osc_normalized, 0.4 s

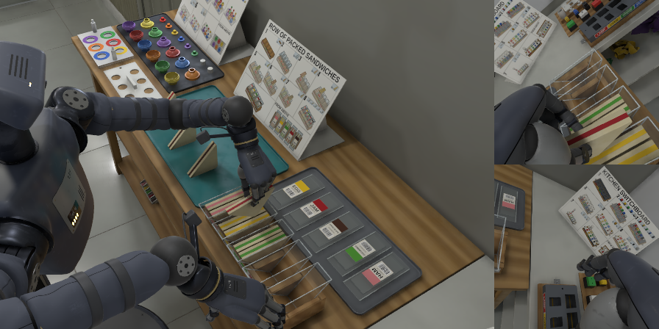R 493 -275 303, 0 0 -100, 100 0 0, 96, tips 15 -12 123, 21 106 124, 4 106 125, -13 107 122, -28 104 102. L 511 101 190, -4 -2 -100, -50 87 0, 7, tips 16 -31 124, 16 -61 125, 7 -45 62, -10 -42 56, -22 -42 51. Base. Camera 492 -704 1111, 1 71 -71, 100 -1 0

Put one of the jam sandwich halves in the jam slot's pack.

[0.000, 0.000, 0.000, 0.000, 0.000, 0.000, -1.00, 0.000, 0.000, 0.000, 0.000, 0.000, 0.000, 0.000, 0.000, 0.000, 0.000, 0.000, 0.000, 0.000, 0.000, 0.000, 0.179, -0.546, 0.043, -0.119, 0.199, -0.006, 1.00, 0.000, 0.000, 0.000, 0.000, 0.000, 0.000, 0.000, 0.000, 0.000, 0.000, 0.000, 0.000, 0.000, 0.000, 0.000, 0.000, 0.000, 0.000]
